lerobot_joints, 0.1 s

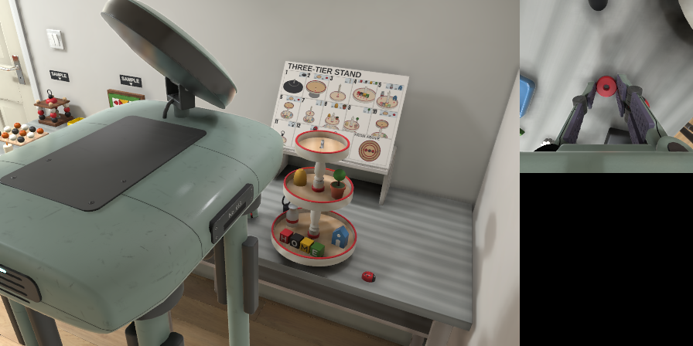R joints -80 87 84 126 86 88 14, 615 84 25, 8 -13 -99, -86 -51 0, 34. Torso joints 619. Base. Camera -427 -422 816, 79 36 -49, 42 -91 1
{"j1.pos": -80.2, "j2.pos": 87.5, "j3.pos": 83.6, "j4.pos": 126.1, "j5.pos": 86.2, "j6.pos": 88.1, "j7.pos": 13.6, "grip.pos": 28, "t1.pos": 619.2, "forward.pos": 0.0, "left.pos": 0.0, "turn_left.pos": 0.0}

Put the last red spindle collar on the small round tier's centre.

{"j1.pos": -80.2, "j2.pos": 87.4, "j3.pos": 83.8, "j4.pos": 126.1, "j5.pos": 86.4, "j6.pos": 88.1, "j7.pos": 13.6, "grip.pos": 25, "t1.pos": 619.2, "forward.pos": 0.0, "left.pos": 0.0, "turn_left.pos": 0.0}
